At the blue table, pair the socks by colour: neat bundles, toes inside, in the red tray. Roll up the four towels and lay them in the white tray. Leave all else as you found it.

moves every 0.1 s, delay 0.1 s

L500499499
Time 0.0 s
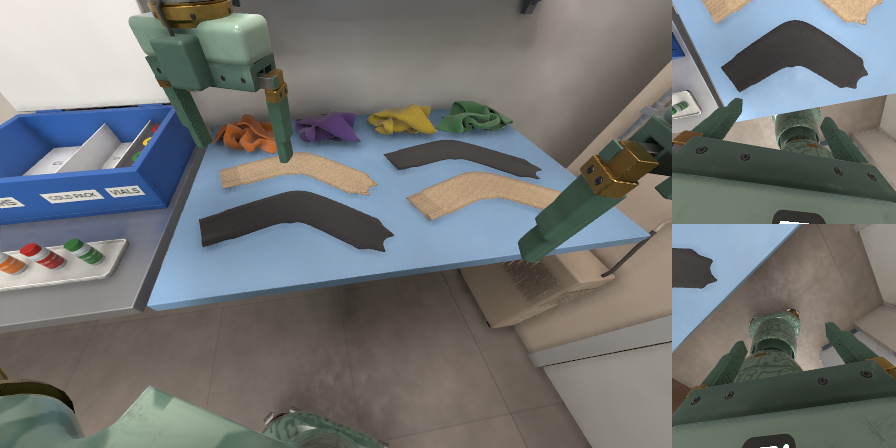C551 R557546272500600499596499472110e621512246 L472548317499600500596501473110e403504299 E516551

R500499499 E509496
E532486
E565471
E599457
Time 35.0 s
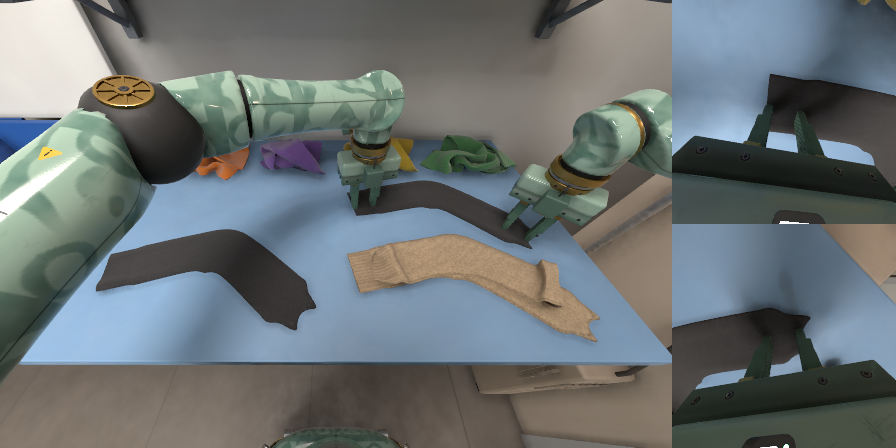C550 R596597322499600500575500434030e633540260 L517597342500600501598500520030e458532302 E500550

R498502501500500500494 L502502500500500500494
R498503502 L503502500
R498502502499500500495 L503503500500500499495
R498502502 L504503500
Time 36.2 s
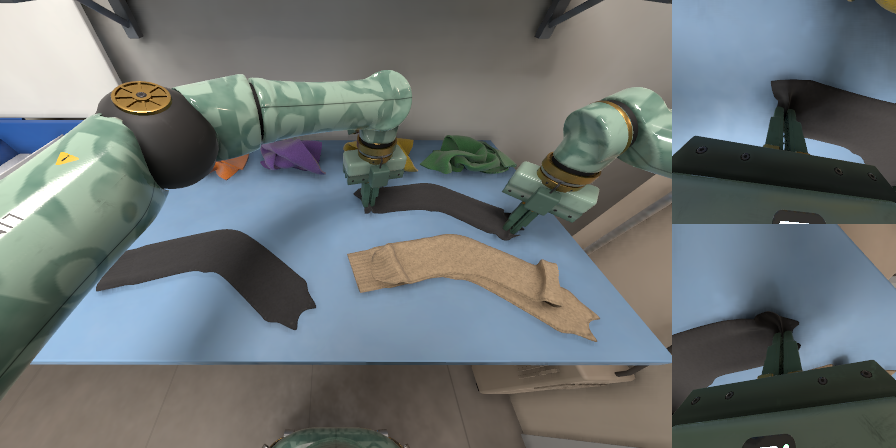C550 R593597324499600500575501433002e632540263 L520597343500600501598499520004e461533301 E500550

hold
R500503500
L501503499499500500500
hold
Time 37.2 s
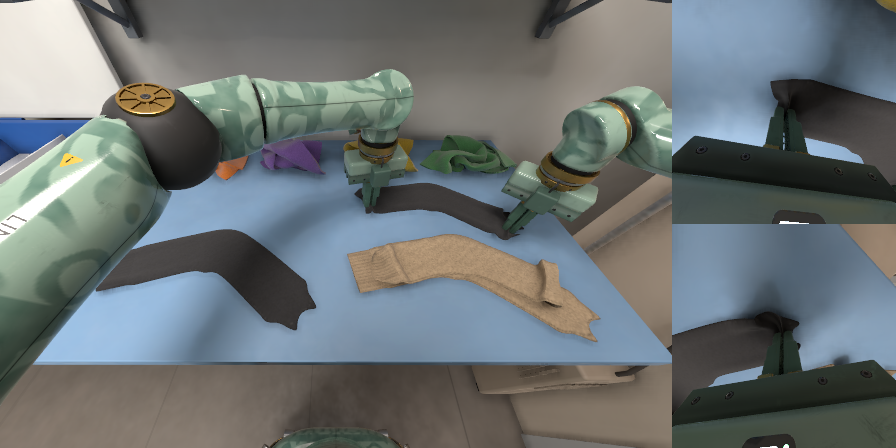C550 R593597324499600500575501433002e632540263 L520597343500600501598500520004e462533301 E500550

R499487498 L501487497
R498485496 L500484496
R497482489 L499482488
R497479481 L497480480
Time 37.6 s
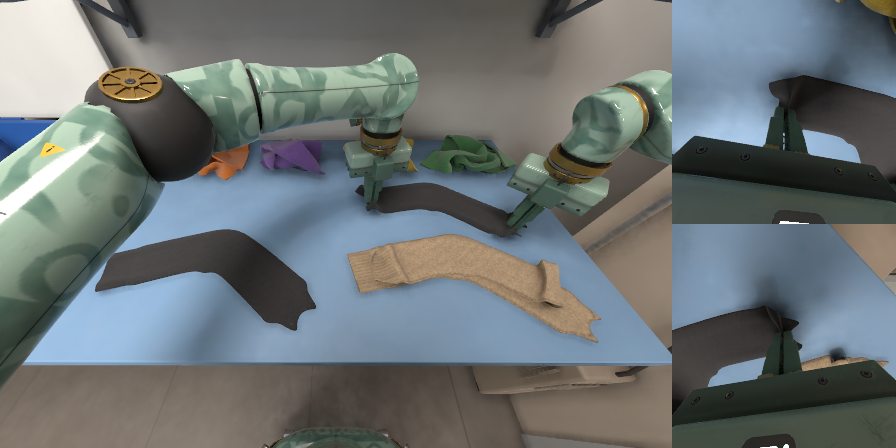C550 R592592323499600500575501433002e632539262 L521592342500600501598500520004e462530300 E500550

R497477476 L496477475
R495477476 L495476475
R490476480 L490476479
R485474484 L485474484
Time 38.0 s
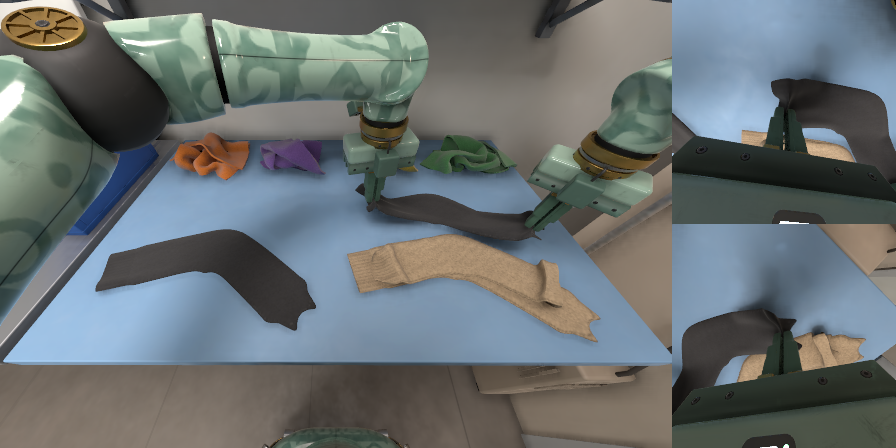C550 R591583314499600501575501433002e635536257 L519583333501600501598499520004e455522300 E500550

R482472486 L482472486
R482472486 L482472485
R482472486 L482472485
R480474487 L480474486
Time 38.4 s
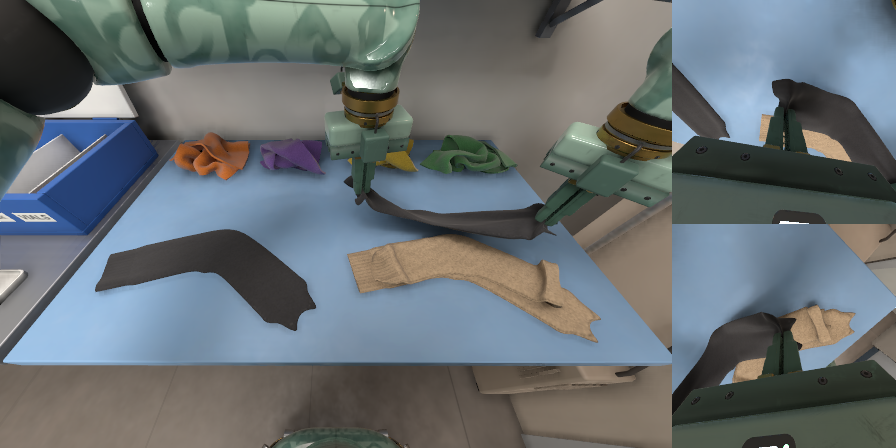C550 R583570307500600501575501433002e634532258 L512571326501600501598499520004e446513298 E500550

R471484491 L471483491
R461494496499499500500 L461494495
R456500499 L456500497499499501500
R456500499500499501500 L455500497
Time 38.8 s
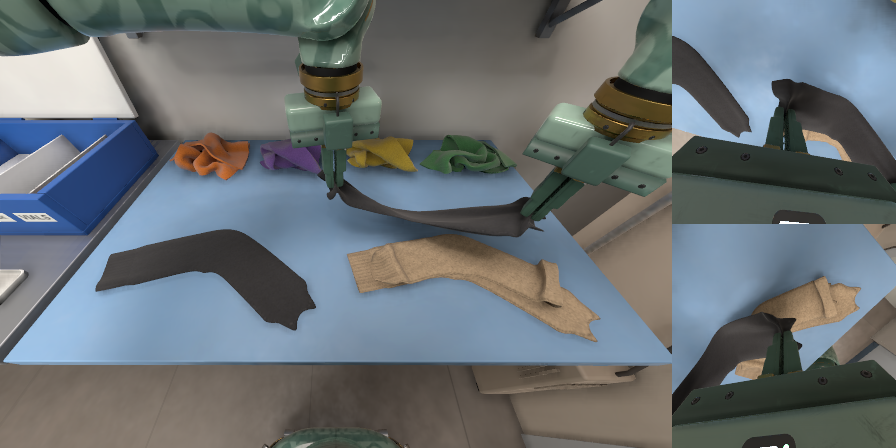C550 R570565305500600500575500434002e629528265 L499565323501600501598499520004e434508295 E500550

R457500498500499501500 L456499496
R457500497 L455499496500499500500
R456500498500499500500 L455500497
R456500498 L455500497499499501500
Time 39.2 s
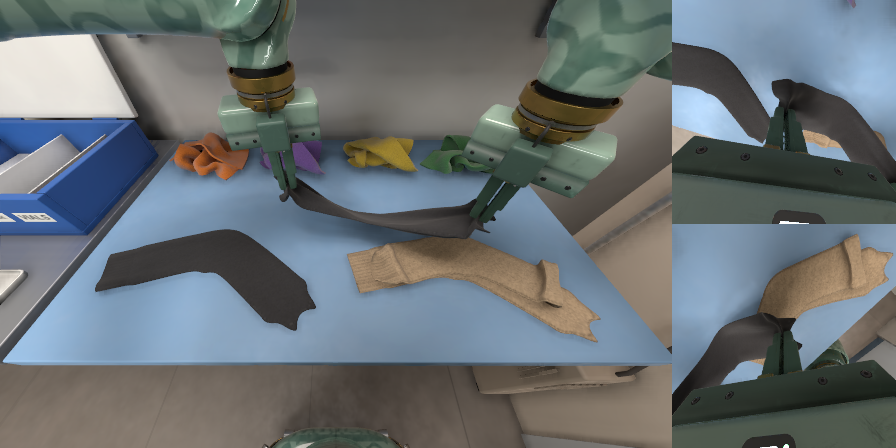C550 R552565304500600500576500435002e619527278 L480565321501600501598499522004e416508291 E500550

R457499498500499501500 L455500497499499501500
R457499498 L456500497
R457500499500499501500 L456500497
R457500498500498500500 L456499497500499501500
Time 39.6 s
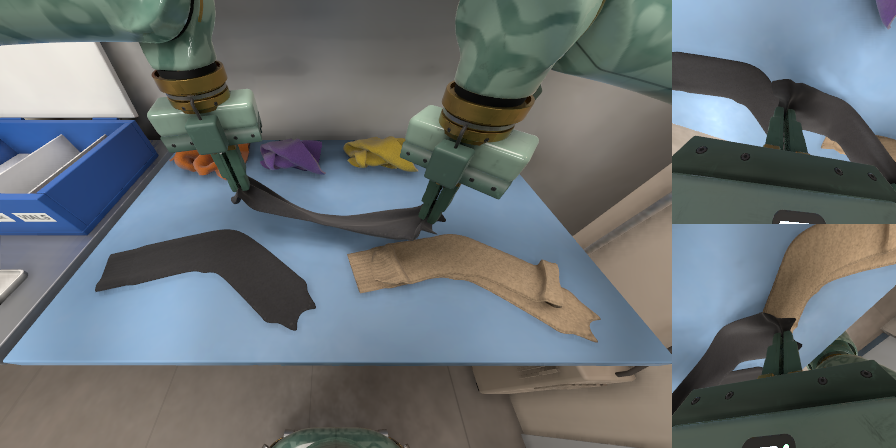C550 R534565303500600500576500436002e605525290 L462565320501600501597499522004e401510284 E500550

R457500498 L456499496
R457500498 L456499496
R457500498 L456500497499499500500
R457500499500499501500 L456500497
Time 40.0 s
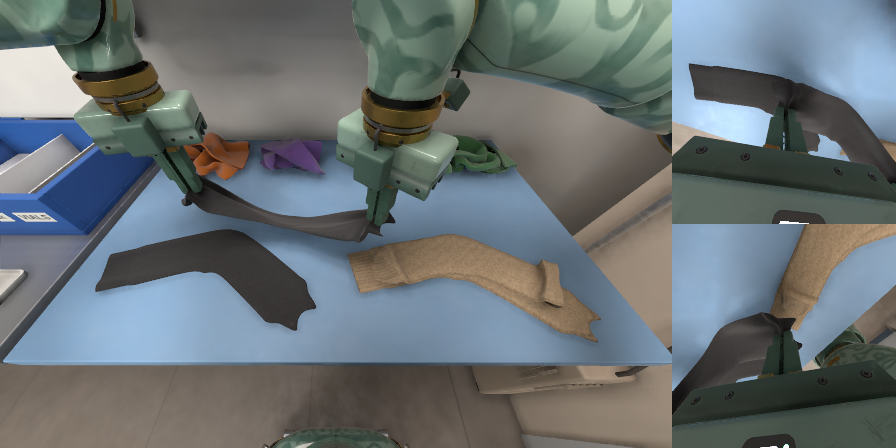C550 R515565303501600499577499437002e588524298 L443565318501600501597499523004e388514274 E500550

R457499499 L456500497500499501500
R457499498501499500500e458500506 L457499497500499501500
R457500498501499500500 L457499497500499501500
R457500498500498501500 L456499497500499501500
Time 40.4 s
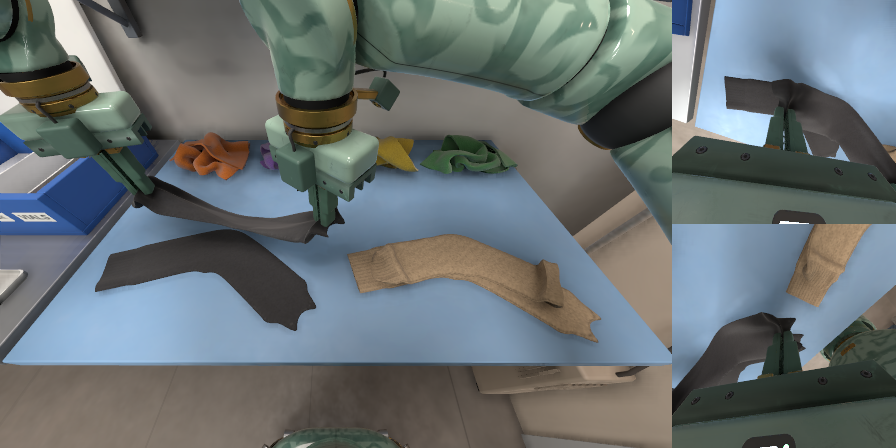C550 R497565302501600500578499438002e570523301 L424565317501600500597499525004e378519264 E500550

R458499499 L456499496
R461499499 L460499496500499500500
R475500499 L475500498
hold
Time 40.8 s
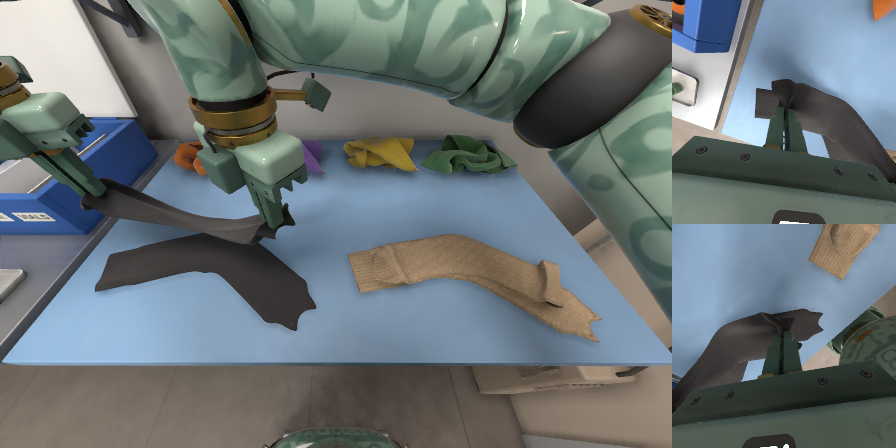C550 R480565302501600499579499439002e552522300 L407565316501600500597499526004e372524255 E500550

L500499500
hold
hold
hold
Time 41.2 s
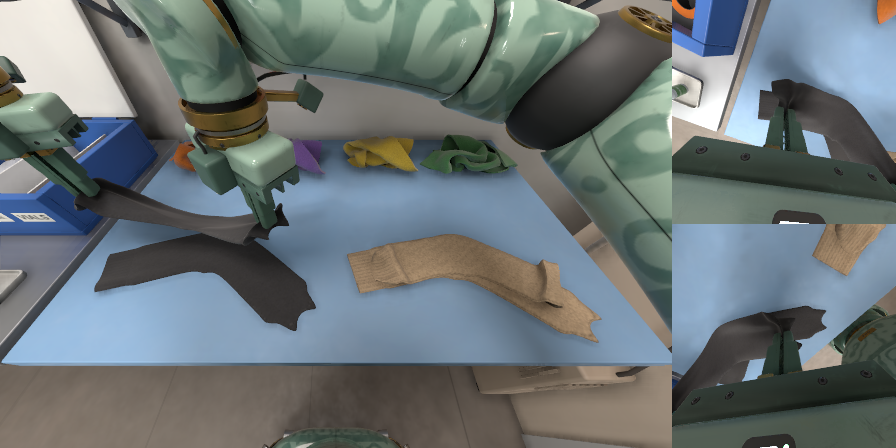C550 R479565302500600499579500439002e550522300 L406565316500600500597500526004e372525254 E500550

hold
hold
hold
hold
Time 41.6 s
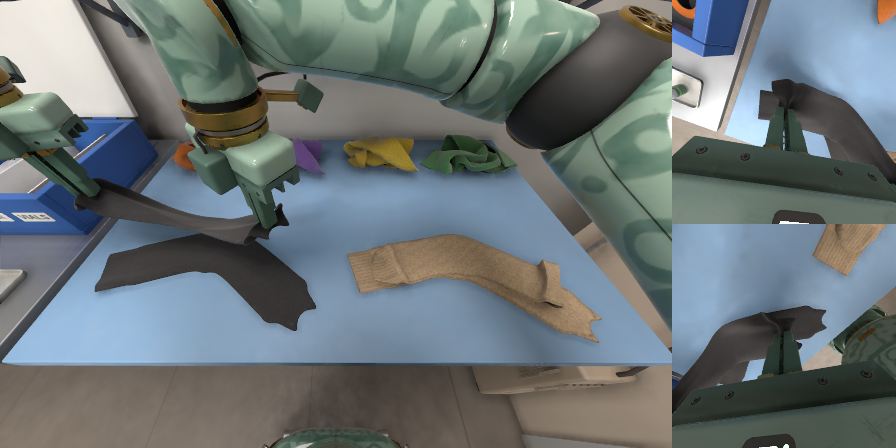C550 R479565302500600499579500439002e550522300 L406565316501600500597500526004e372525254 E500550

hold
hold
hold
hold
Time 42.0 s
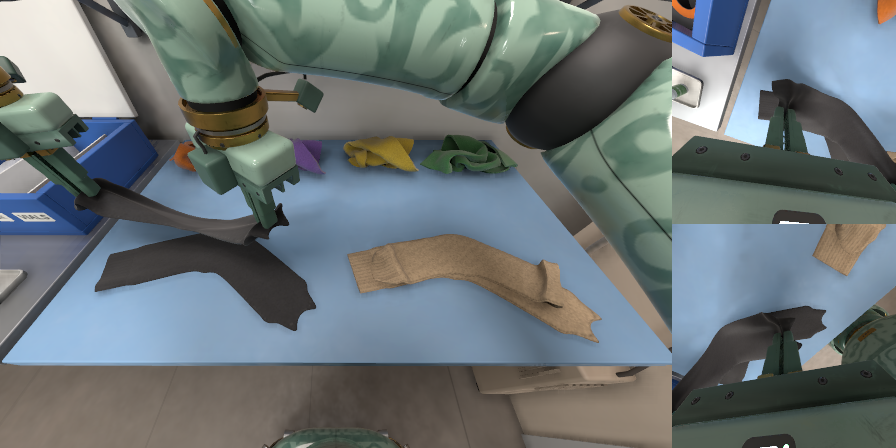C550 R479565302500600499579500439002e550522300 L406565316501600500597500526004e372525254 E500550

hold
hold
hold
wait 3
R500508497 L500508497
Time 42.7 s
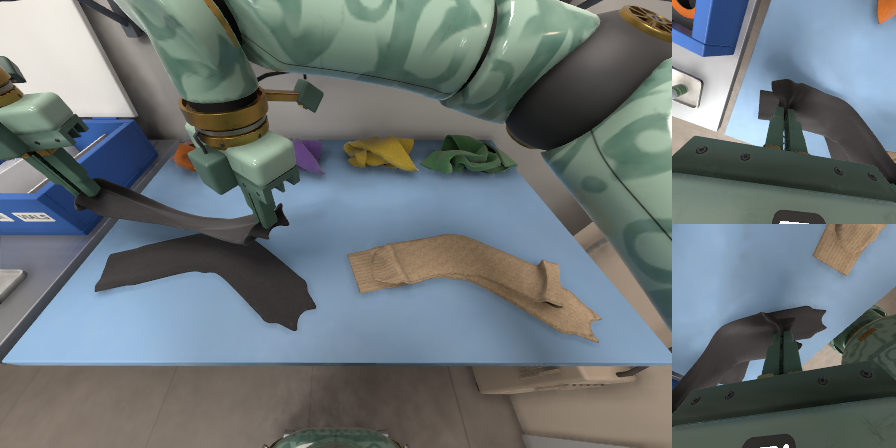C550 R479565302500600499579500439002e550522300 L406565316501600500597500526004e372525254 E500550

R500517495 L500517495
R500521495501500499500 L499521495500499501500
R501520495e500515503 L499521494
R501519491e500517503 L500519492
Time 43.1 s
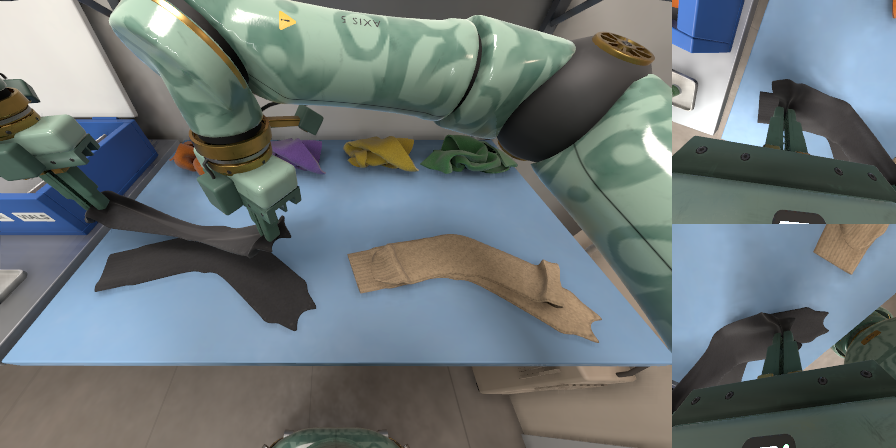C550 R479572300501600500579500439002e550525301 L406572314500600500596500527004e370528253 E500550

R500518489 L501517490
R500517489 L500517488
R500517488 L500517488
R500516488 L500517488
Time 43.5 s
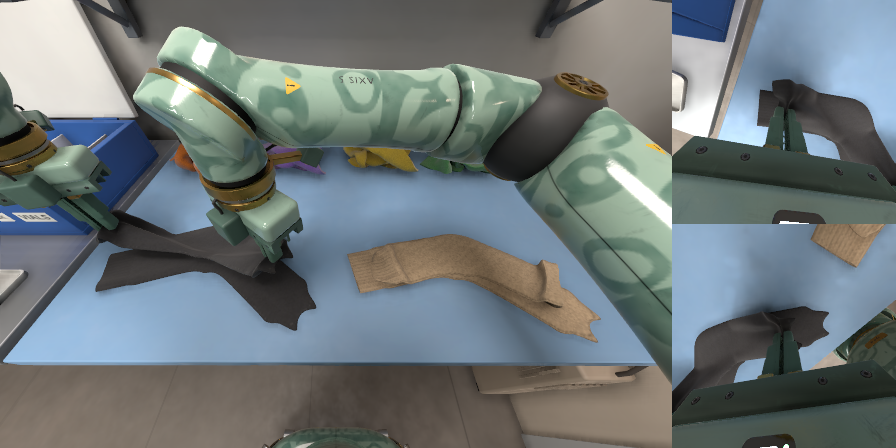C550 R479580296501600500579500439002e550532302 L406580310500600500596501527004e369532250 E500550

R500516487 L500516487
R500516486 L500516486
R500515487 L500514487
R501509492 L500509492
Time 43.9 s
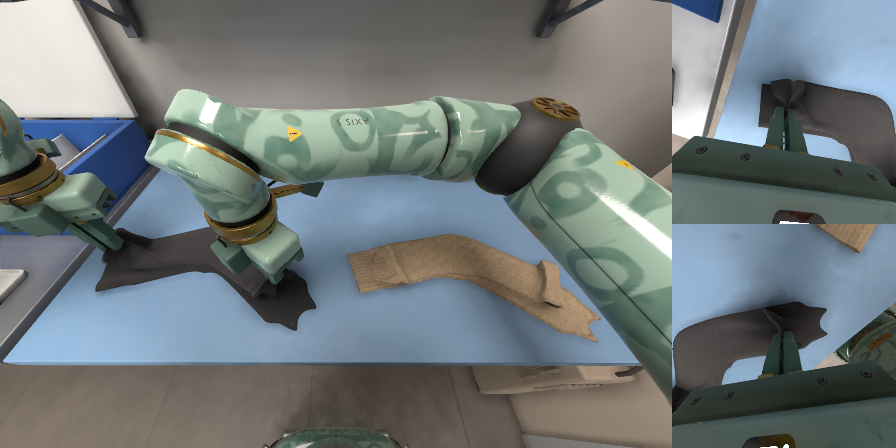C550 R479587291501600500579500439002e550537303 L406587305500600500596500527004e367535245 E500550

hold
hold
hold
R500503497 L500502497501500500509
R500506495 L500505494501500500490
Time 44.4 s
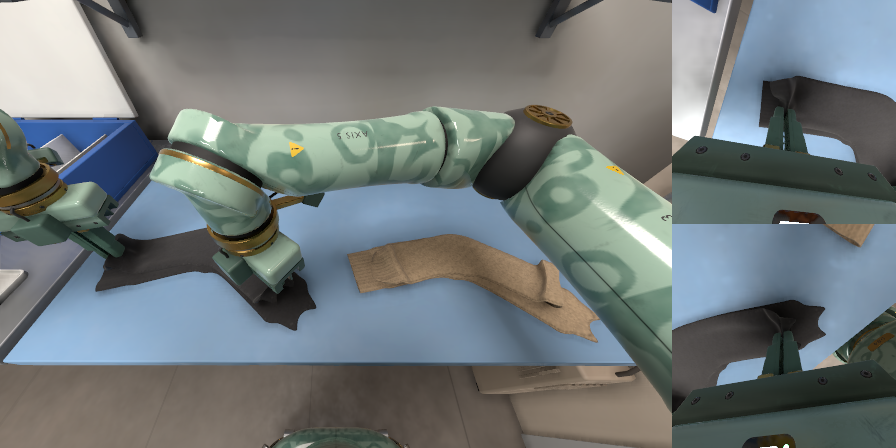C550 R479589290501600500579500439002e550539303 L406589303500600500596500527004e366537243 E500550

R500507493500500501500 L501507492
R500507493 L501507492
R500508494 L500507492
R500507494 L500507492
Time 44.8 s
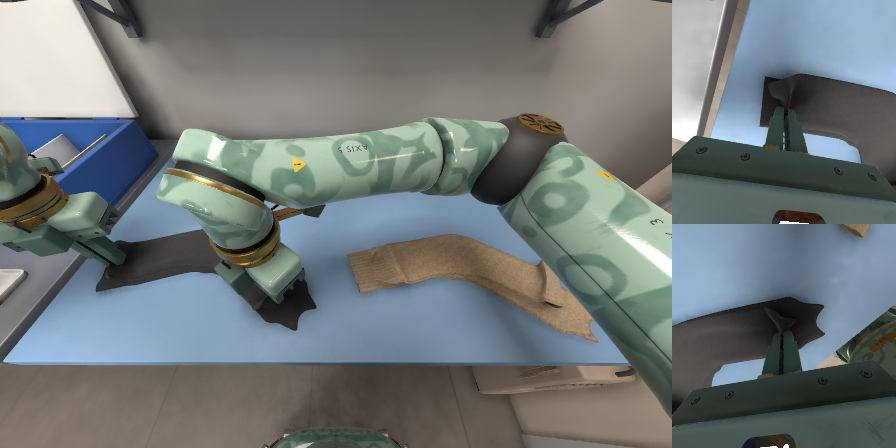C550 R479592287500600500579500439002e550541303 L406592301500600501596500527004e366538241 E500550

R500504496 L500504495
hold
hold
hold
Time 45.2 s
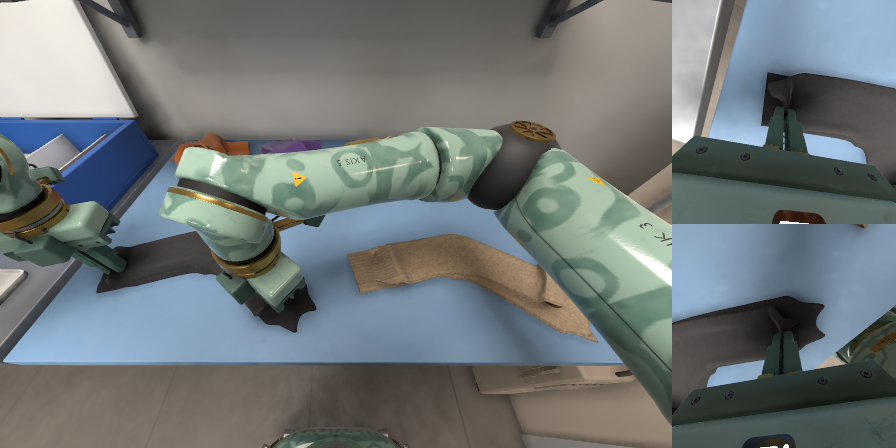C550 R479594286500600500579500439002e549542303 L406594299500600500596500527004e365539239 E500550

R503499497500500500514 L497500498500501500513
R506500495500500500528 L495500498500501500527
R506500495 L493500498
R506500495499500500514 L493499498499500500513
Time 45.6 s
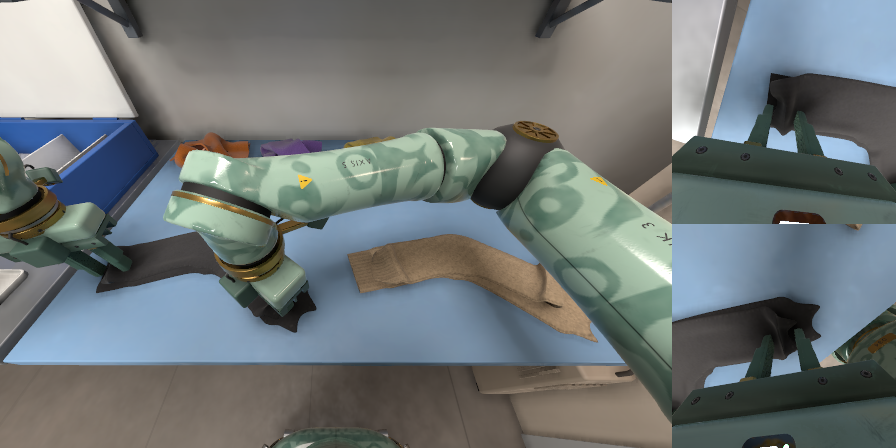C550 R481594285500600500579500439030e550543303 L404594298500600500597500526031e365540238 E500550

R506499495 L493499497
R506497495 L494497497500500500500
R505485496e502494501 L496485498
R504472496e501486500 L499472499
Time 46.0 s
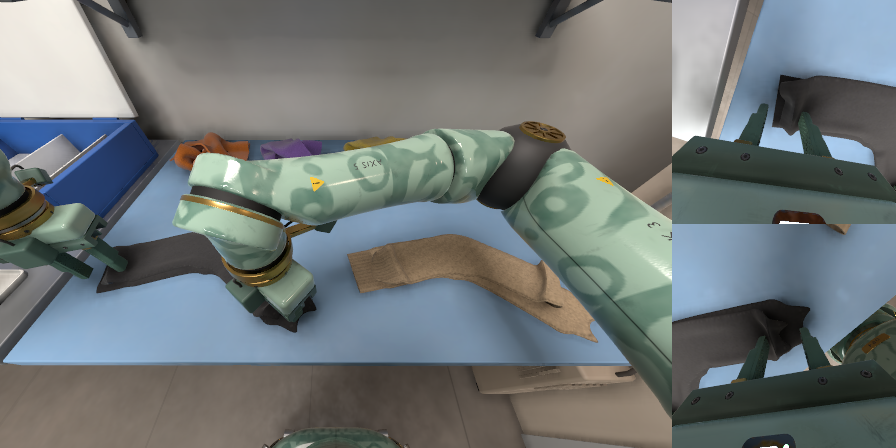C550 R483593283500600499579500439044e552543303 L402593297500600500597500526044e365540236 E500550

R504465497e500479499 L500465499
R503466497e500478498 L500466499
R502479498 L500479499
L501493500
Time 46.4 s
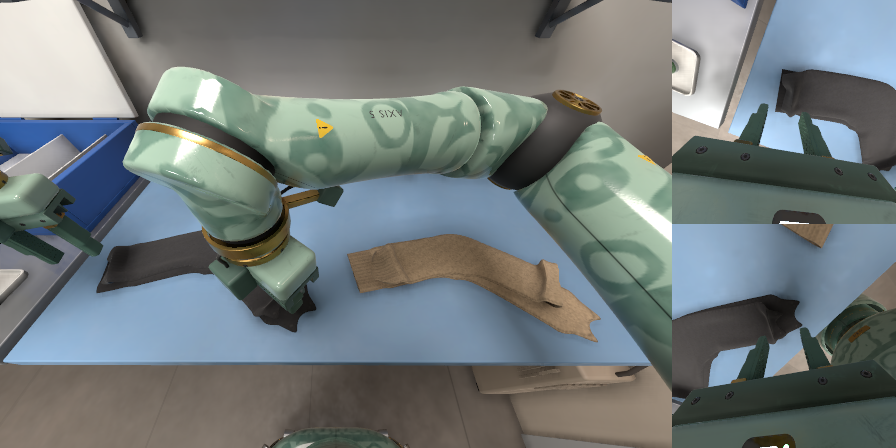C550 R484579282499600500579500439044e553536303 L401579298500600500597500526044e365538236 E500550

hold
R500500499
R503499499 L502499499500501500500
R518499501 L515500497500505500500
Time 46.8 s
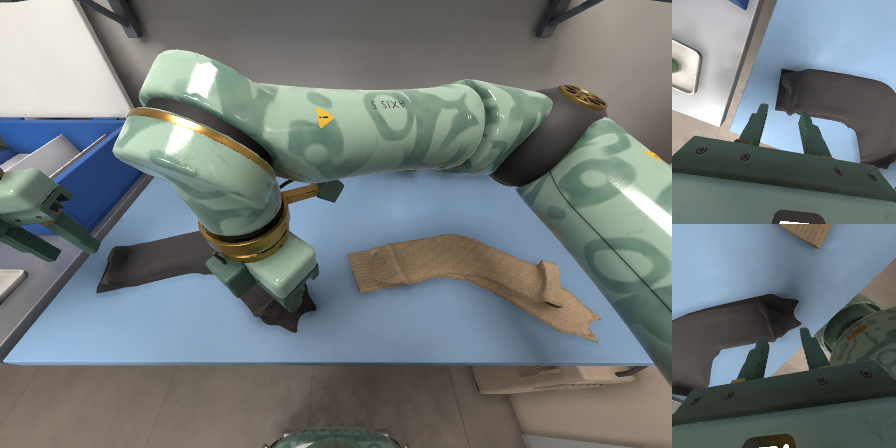C550 R485579282500600499579500439044e553534303 L402579298500600500597500526044e365538237 E500550

R535499503500499500500 L528500496500510501500
R544500503 L536500495500513501500
R544499503 L536500495500513501500
R543499503500499499500e543503497 L536501495500513501500
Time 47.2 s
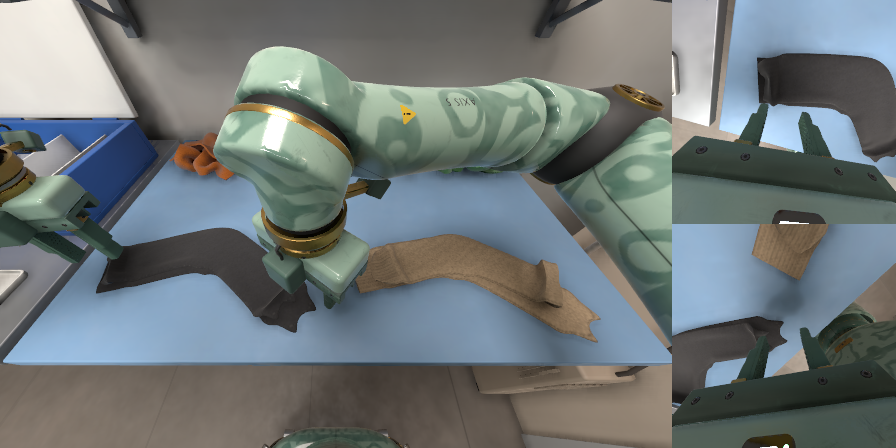C550 R499579283499600500580500439044e565534303 L413579296499600500599501511044e366535242 E500550

R544499503500499499503 L536500495500513501500e507486524
R545500503 L536500495500513500500e510486524
R544499502 L536500494501513500500e512486525
R544499502500499499500 L535501494500513500500
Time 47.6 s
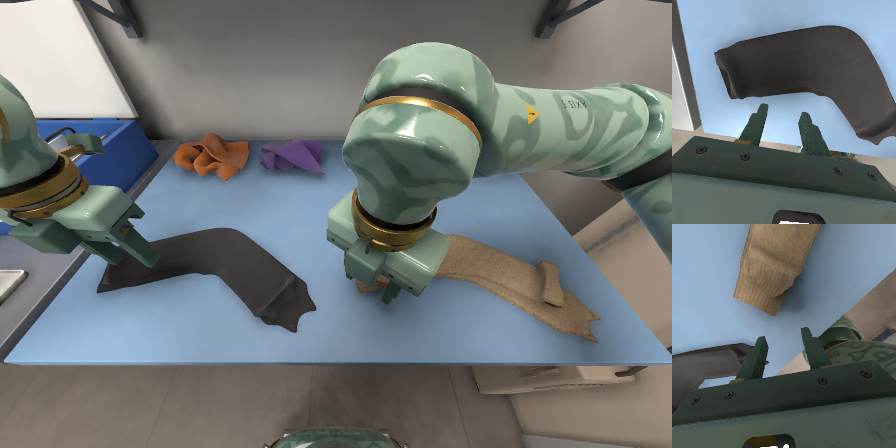C550 R515579284500600500580500440047e584535301 L426579295498600500600502494044e370530252 E500550

R544499504 L535500495500513500500
R544499504 L536500495500513501500
R544499503501499499500 L536500495500513501500
R545499503 L536500495500513500500
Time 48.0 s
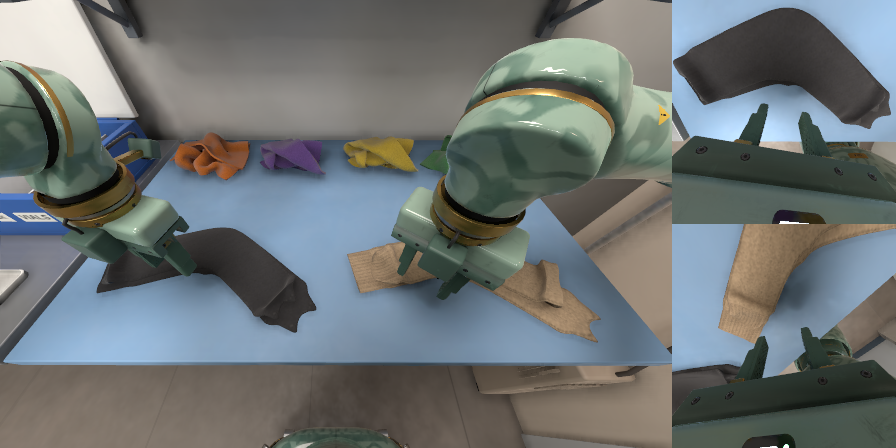C550 R536579286500600500581500441047e604535292 L444580293496600501596504473044e377525265 E500550

R544499503 L535501494501513500500
R544498503500499500500 L536501494501512500500
R545499503500499499503 L536500495500512500500
R545499503 L535500495500513501500
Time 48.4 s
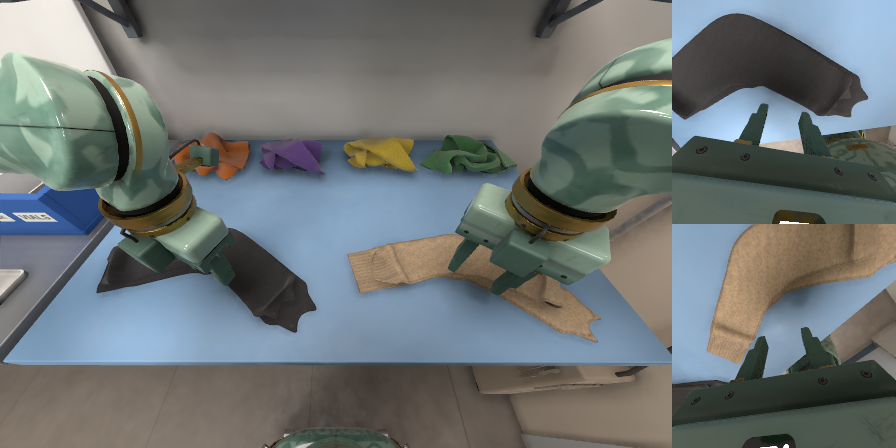C550 R554578287499600500581501442049e622535276 L459580291496600503590505456044e388520278 E500550

R544499503500499499500 L535500495500513500500
R544499503 L536500495500513500500
R544499504 L534503495500512500500
R543500504 L526512493501508500500
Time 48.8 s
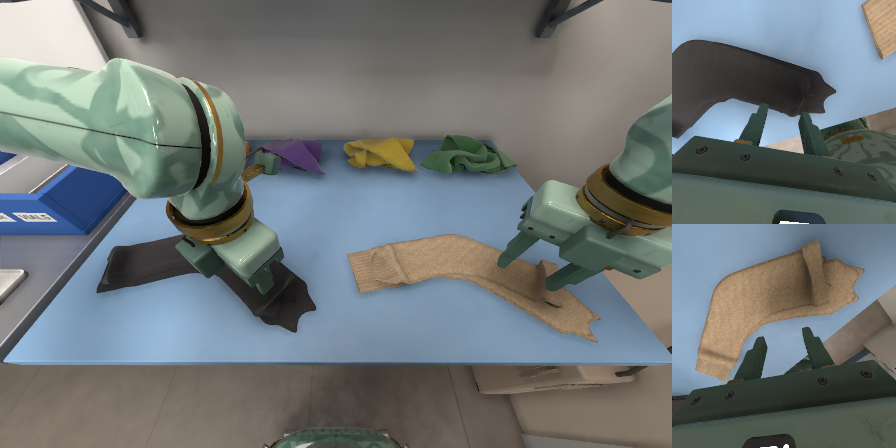C550 R570578288500600500582500443050e634536257 L472580289495600503581506441044e403517289 E500550

R541502503 L517523491
R539502502 L512529489
R536502503 L511527489
R523501502 L507516493
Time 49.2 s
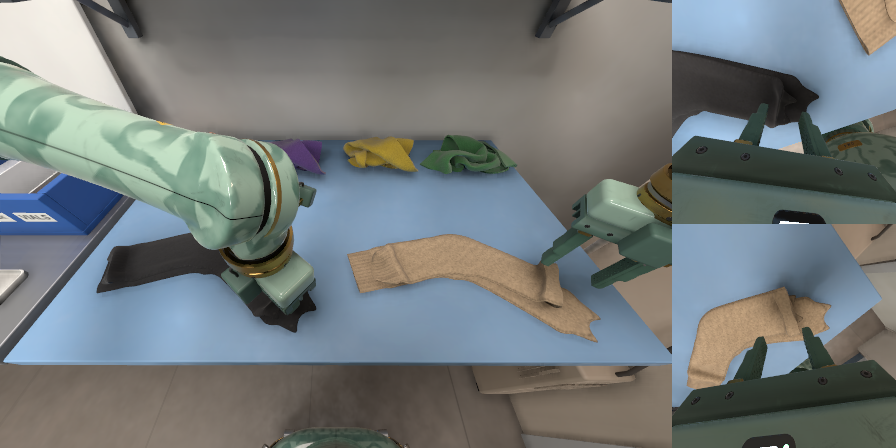C550 R589579290500600500582500443050e640538242 L482590285495600504576507436044e414521295 E500550

hold
hold
hold
hold
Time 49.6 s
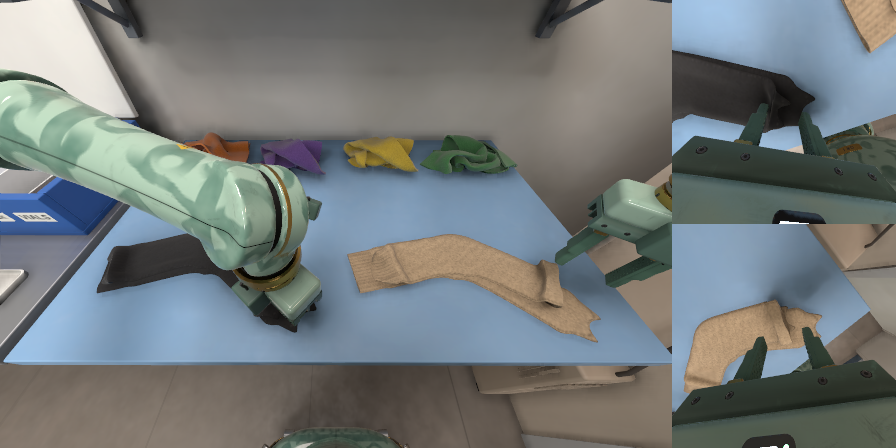C550 R593579290500600500582500443050e641539238 L483593284495600505576506436044e417523297 E500550

hold
L497502503499499500510
L494504506
L495506505499500499500
L498506502
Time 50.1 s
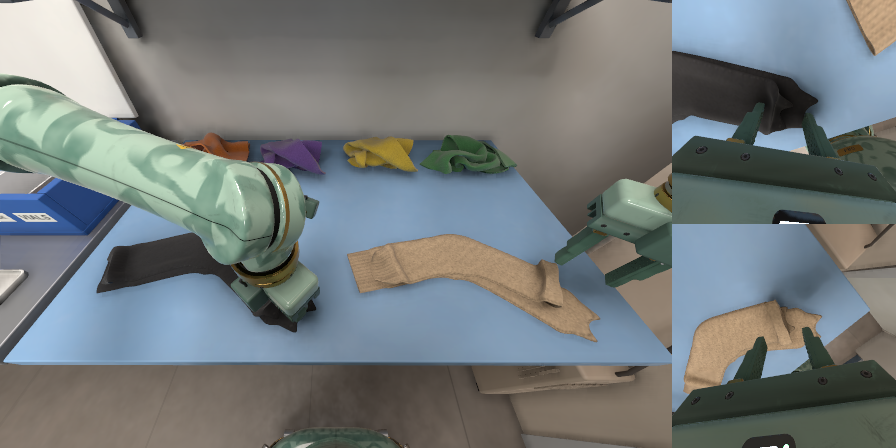C550 R593579290500600500582500443050e640539238 L482594285495600503577506436054e415525297 E500550

L500504500500500500500
L500502499
hold
hold
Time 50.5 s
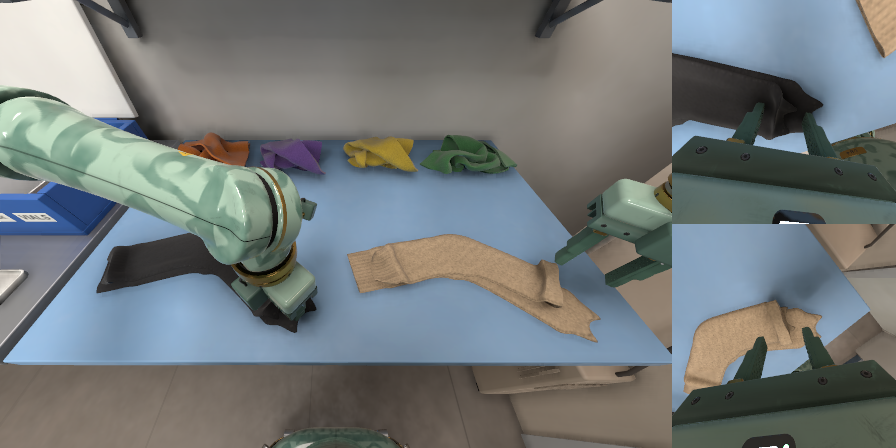C550 R593579290500600500582500443050e640539238 L481596286496600503577505436054e414527297 E500550

hold
L500500500
L500501500
L500502499
L500502499
